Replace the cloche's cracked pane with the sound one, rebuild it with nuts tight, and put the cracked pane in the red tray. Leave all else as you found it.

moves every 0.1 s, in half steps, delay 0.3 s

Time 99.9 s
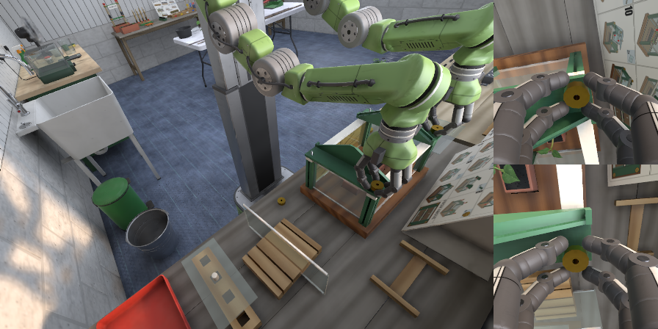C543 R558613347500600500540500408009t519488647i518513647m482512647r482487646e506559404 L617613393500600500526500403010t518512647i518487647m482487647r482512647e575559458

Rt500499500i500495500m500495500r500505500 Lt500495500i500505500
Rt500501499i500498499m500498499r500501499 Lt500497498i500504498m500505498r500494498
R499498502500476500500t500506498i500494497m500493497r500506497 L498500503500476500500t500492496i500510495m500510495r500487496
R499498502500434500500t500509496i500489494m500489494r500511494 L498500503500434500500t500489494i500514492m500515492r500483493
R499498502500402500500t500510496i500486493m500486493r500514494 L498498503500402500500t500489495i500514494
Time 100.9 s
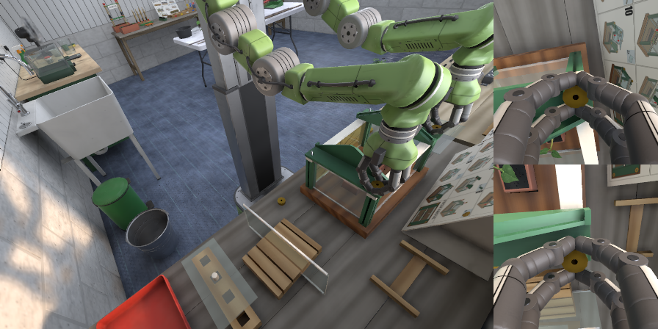C543 R558613347500600500572500431000t519494645i518506646m482505646r482493646e505558404 L617613393500600500561500421000t519506646i518495646m482494647r482505646e575557458

R499498502500390500500 L499498502500390500500
R498498503500390500500 L499498502500390500500
R498498503498390499500 L499498502500390500500
R499498502500390500500 L498498503500390500500
R499498502500390500500 L498498503500390500500
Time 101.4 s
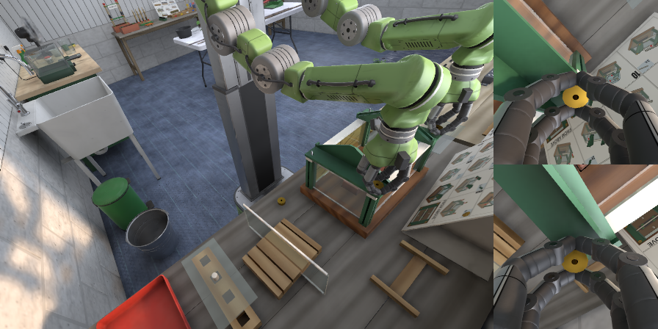C543 R558613347500600501597500522000t519494646i518506646m482504646r482493646e505556403 L617613393500600500600500508000t519506647i518494646m482494647r482505646e575555459

R499498502500390500500 L499498502500390500500
R498498503500390500500 L499498502500390500500
R499498502500388500500 L498498503500390500500
R499498502500388500500 L498498503500390500500
R499498502498390499500 L499498502500390500500
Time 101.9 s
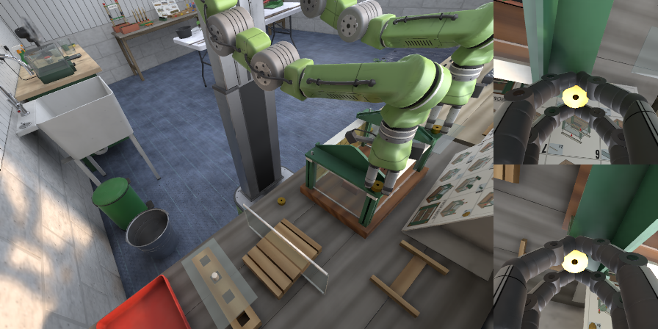C543 R558613347500600501535500594000t519494646i518506646m482504646r482493646e506554404 L617613393501600500549500587000t519506647i518494646m482494647r482505646e575552459

R498498503498390499500 L499498502500390500500
R498498503500390500500 L499498502498390499500
R499498502500390500500 L498498503498390499500
R499498502500390500500 L499498502500390500500
R499498502500390500500 L499500502499390502500
